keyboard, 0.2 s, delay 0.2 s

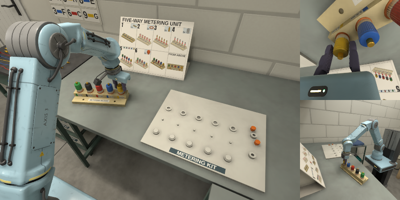R -188 523 633, 1 100 1, -88 0 48, 37. Base. Camera 599, -4 70 71, 100 5 0

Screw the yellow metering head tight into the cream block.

> d1 s8 k1 q25
